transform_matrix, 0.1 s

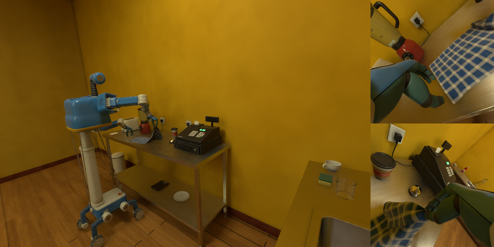R 540 -321 200, 0 0 -100, 30 -95 0, 2, tips 14 34 125, 22 49 125, 5 52 126. L 415 57 62, 0 1 -100, -98 -22 0, 50, tips 15 -14 124, 21 -79 125, 4 -79 125. Base. Camera -688 -1903 656, 72 65 -22, 66 -75 -6
right matrix: 0.955 0.297 0.001 0.540 0.297 -0.955 0.003 -0.321 0.002 -0.003 -1.000 0.200; gripper: 0.002; thumb: 0.014 0.034 0.125; index: 0.022 0.049 0.125; middle: 0.005 0.052 0.126
left matrix: 0.218 -0.976 -0.004 0.415 -0.976 -0.218 0.006 0.057 -0.006 0.002 -1.000 0.062; gripper: 0.050; thumb: 0.015 -0.014 0.124; index: 0.021 -0.079 0.125; middle: 0.004 -0.079 0.125
base: 0.000 0.000 0.000

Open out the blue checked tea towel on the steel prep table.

right matrix: 0.955 0.296 0.000 0.534 0.296 -0.955 0.001 -0.344 0.001 -0.001 -1.000 0.202; gripper: 0.000; thumb: 0.019 0.066 0.111; index: 0.019 0.031 0.116; middle: 0.005 0.041 0.120
left matrix: 0.217 -0.976 -0.003 0.416 -0.976 -0.217 0.001 0.038 -0.002 0.003 -1.000 0.055; thumb: 0.016 -0.014 0.124
